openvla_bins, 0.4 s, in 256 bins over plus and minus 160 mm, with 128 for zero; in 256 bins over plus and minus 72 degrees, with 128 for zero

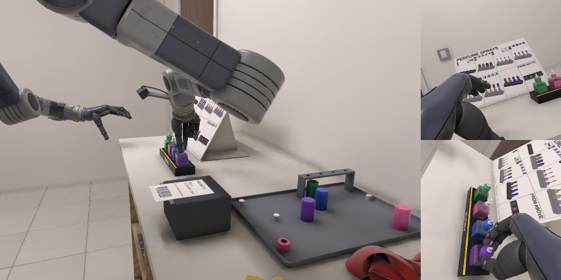R -89 22 874, -2 97 24, 6 -24 97, 14, tips 15 32 124, 24 61 125, 6 61 124, -10 43 56, -22 42 51. L -365 -53 1129, 73 69 1, -68 72 -16, 96, tips 15 12 123, 21 -106 124, 4 -106 125, -13 -107 122, -28 -104 102. Base. Camera 1149, 1 -97 -24

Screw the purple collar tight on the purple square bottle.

128 127 129 127 209 148 0 128 128 128 128 128 128 128 128 128 128 128 128 128 128 128 128 128 128 128 128 128 255 128 128 128 128 128 128 128 128 128 128 128 128 128 128 128 128 128 128
